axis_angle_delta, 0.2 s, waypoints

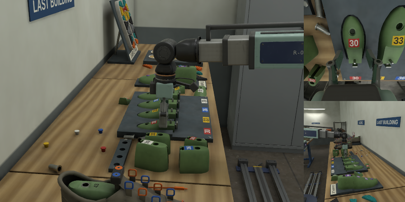R 607 -98 44, 1 2 -100, 1 -100 -2, 61. Camera 547 1041 517, 8 -94 -34, -100 -9 2

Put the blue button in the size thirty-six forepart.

position: 4.0 0.4 2.0; rotation: -0.07 -1.00 0.04 0.1; gripper: 3.4
